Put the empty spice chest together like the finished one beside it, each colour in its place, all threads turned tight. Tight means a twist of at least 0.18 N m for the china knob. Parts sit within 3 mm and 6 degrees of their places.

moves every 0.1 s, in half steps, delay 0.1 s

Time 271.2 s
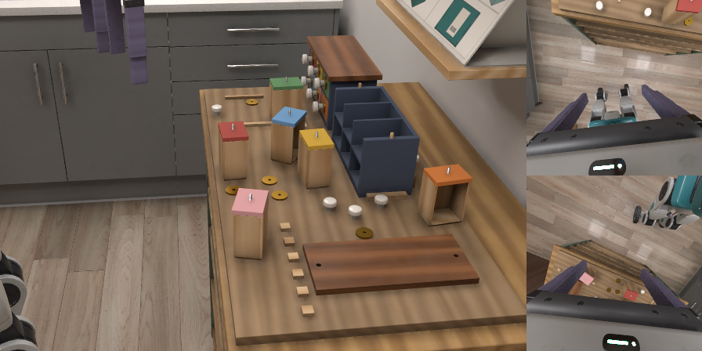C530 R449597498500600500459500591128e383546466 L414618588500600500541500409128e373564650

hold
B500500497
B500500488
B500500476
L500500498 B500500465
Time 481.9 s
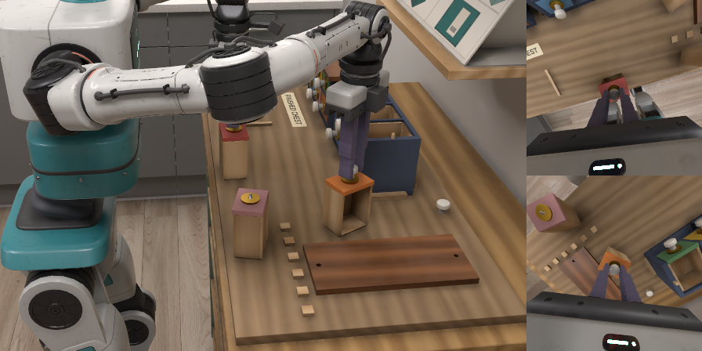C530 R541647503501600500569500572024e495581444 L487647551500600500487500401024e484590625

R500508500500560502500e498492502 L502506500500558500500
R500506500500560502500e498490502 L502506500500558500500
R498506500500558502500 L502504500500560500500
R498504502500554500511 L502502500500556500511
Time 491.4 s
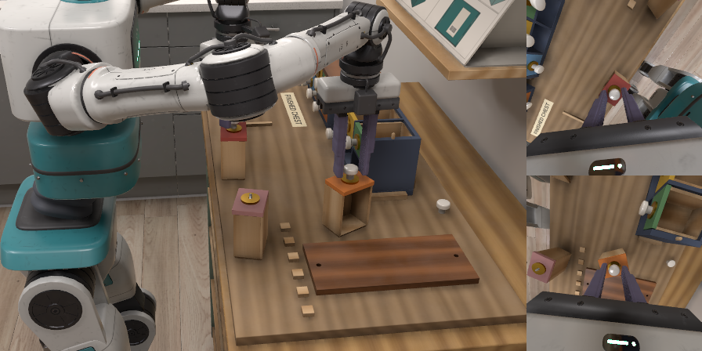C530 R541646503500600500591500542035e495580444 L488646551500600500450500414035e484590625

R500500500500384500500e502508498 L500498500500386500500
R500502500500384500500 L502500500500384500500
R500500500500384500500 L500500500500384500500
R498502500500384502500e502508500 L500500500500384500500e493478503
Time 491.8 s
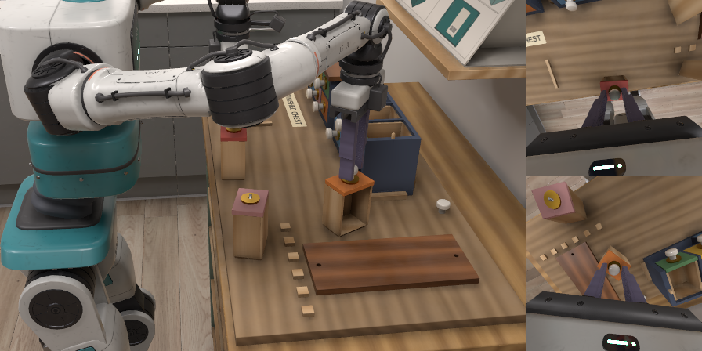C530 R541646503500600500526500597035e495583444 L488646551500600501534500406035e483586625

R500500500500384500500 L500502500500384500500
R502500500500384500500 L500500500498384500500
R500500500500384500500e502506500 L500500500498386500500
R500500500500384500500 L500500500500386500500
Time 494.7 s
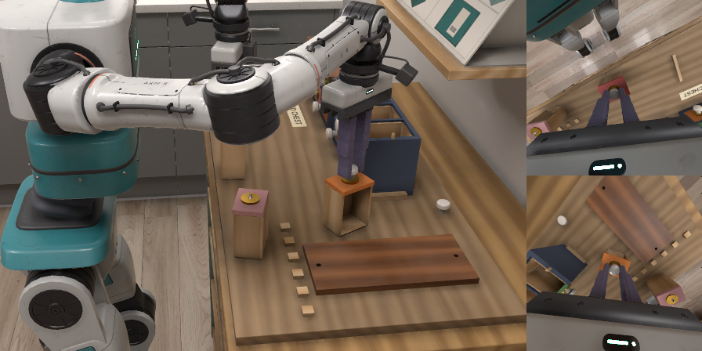C530 R541646503501600500415501448024e496587443 L488646550501600500542500591024e479571625

R500522498500618502500 L500522502502616502500e512532504
R500522500499616504500 L499522504502618502500
R500522500499616504500 L499522504502618502500
R500522498502616502500e498496498 L501522504502616502500
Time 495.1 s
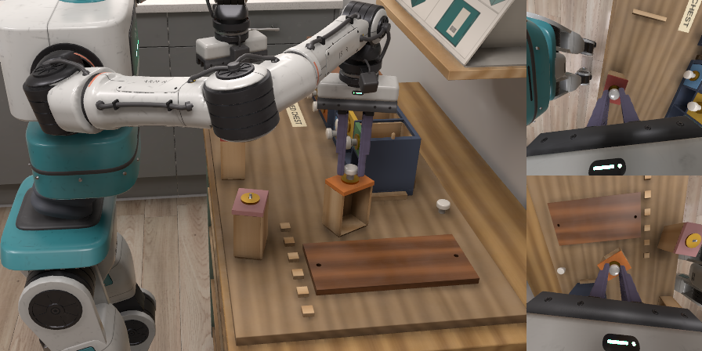C530 R541647503501600500405501533024e496586444 L488646550501600499597499526024e481577626

R500522498502616502500 L501522504504616503500
R500522500499618504500 L501522504504618501500
R500522500499618504500 L501522504502618500500
R498522500501616504500e498496500 L501522504502616500500e508528501
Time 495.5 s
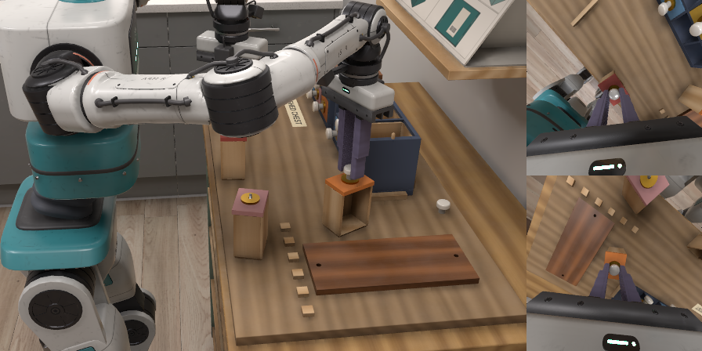C530 R541647503501600500465501594024e496585444 L487646550501600499582499442024e482583626

R500522500502616502500e498494498 L502522502502616500500e504520499
R500522500501616504500e498496500 L502522502502618502500
R500522500501616504500 L504522503502618502500
R500522500500616502500 L504522503502616502500
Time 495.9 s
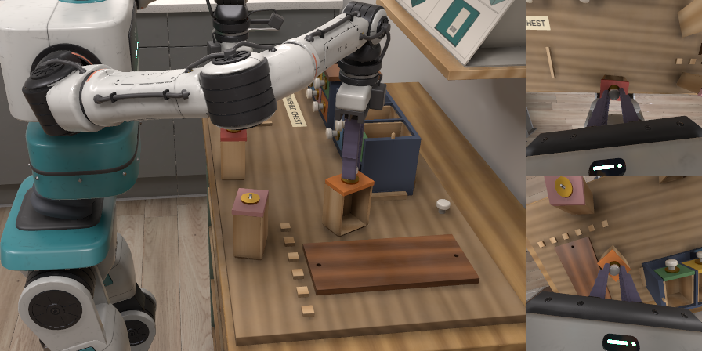C530 R541647503501600500549500587024e495582444 L487646551500600500508500400024e483586625

R500522500500618502500 L502522502502616500500
R500522500502618502500e498492500 L502522502502618500500
R500522500502618502500 L504522503502618500500
R500520498502618502500 L504522503502616500500
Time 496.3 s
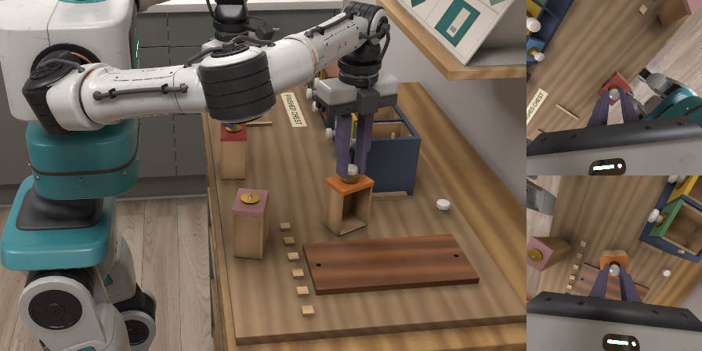C530 R541647503501600500598499518024e495580444 L487647551501600499428500430024e484591625

R500520498499610504500 L502522502502608500500
R501520496499570504500 L502522500504568501500
R500520498500528502500 L502520500502526500500
hold
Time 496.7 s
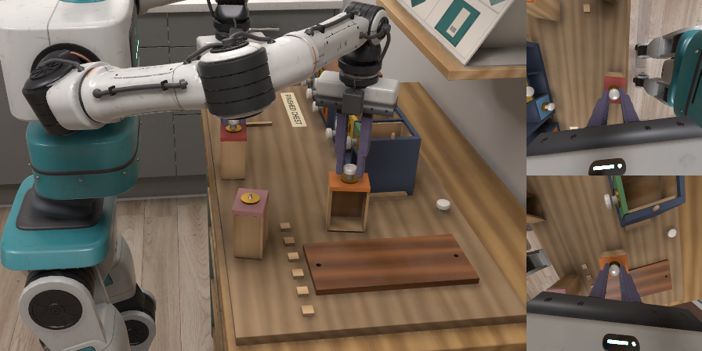C530 R541647503501600500595499467023e494579444 L487647551500600499403500475024e485593625

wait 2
L502512500
L502506500502500500511
L502504500
R501520496
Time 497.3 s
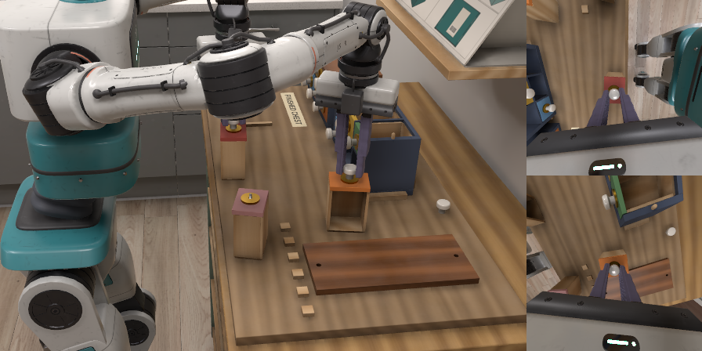C530 R541647503501600500594499466023e494579444 L487647551500600500403500476024e485593625

hold
L502502500500492500500e498490502
Re502498502 L502500500500454500500
L502498500500414500500
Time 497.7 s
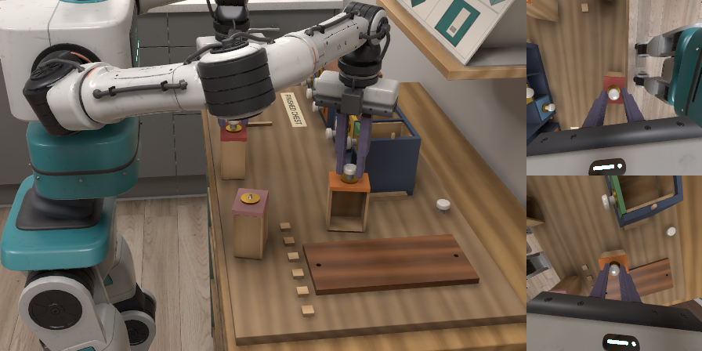C530 R541647503501600501594499466023e494579444 L487647551500600500405500469035e484591625

L504498499500398500500
L504500499500394500500
L502502500500392500500
L502502500500400500465
